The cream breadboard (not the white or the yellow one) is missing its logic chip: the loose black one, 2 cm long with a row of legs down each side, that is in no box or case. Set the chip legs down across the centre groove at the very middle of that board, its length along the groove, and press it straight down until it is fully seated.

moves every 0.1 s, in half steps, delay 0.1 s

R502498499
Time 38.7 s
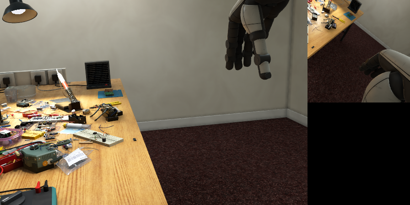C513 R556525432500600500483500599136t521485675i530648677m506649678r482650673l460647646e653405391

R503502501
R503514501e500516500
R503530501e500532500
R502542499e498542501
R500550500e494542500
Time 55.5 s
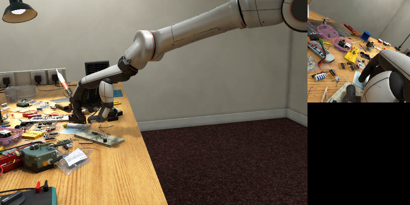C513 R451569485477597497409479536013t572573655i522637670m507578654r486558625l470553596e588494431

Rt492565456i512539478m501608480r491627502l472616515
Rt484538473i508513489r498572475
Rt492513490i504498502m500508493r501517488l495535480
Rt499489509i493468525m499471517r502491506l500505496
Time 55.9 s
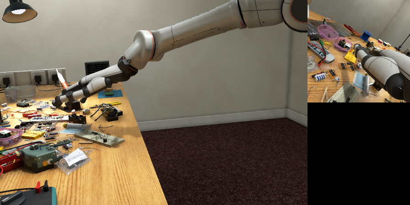C513 R451569485477597498409479536037t583644607i535696645m506709654r475694650l443664631e588494431

Rt493468518i487423538m499404522r503439523l503475516
Rt476449517i489389528m501363476r507379496l515414515
Rt458437502i497405508m503389439r509379445l524390475
Rt461448491i501447496m502448438r508426430l521417447
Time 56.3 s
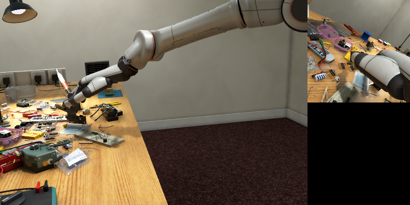C513 R452569485477597497409479536000t566608625i523603683m507588658r480600663l452612647e588494431

Rt472467490l513471448
Rt489487496i500496499l505496479
Rt494498495m501499497r500500492l501499492
R503500497503496501500t498498498i500496499m501500494r500501493l500500495
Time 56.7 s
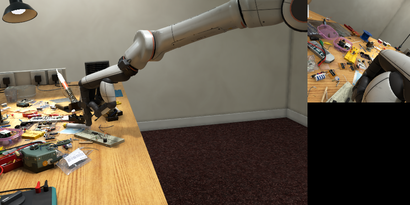C513 R451569485477597498409479536000t533565616i524571678m508562611r486556600l468555590e588494431

R503500497503490503500i500497499
R504500499506482506500t498498499
R504502501509476508500
R504502501509474509500t499500500
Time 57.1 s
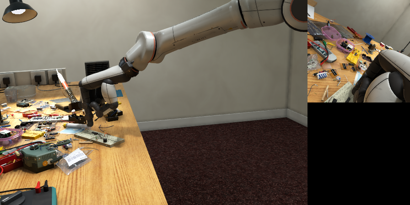C513 R452569484475597499407476528000t531563614i525567677m509562605r486557594l468555585e589494432

R502502499510474511500
R502502499508476510500
R504502501505480509500
R504500501504486505500
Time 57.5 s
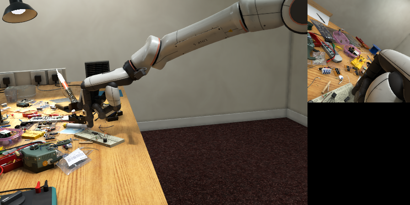C513 R451570485468595501406468506000t530563614i525567676m509562605r486557594l468555585e590496436

hold
hold
hold
R506502494501492502500
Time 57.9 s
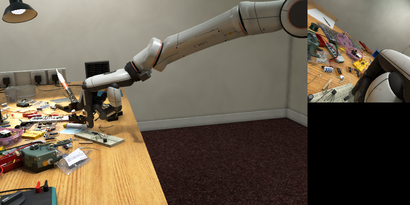C513 R451570485466594500406466502000t530563614i525567676m509562605r486557594l468555585e590497436

R509506489501482502500
R509508491499482503500
R508508493498488501500
R506510494
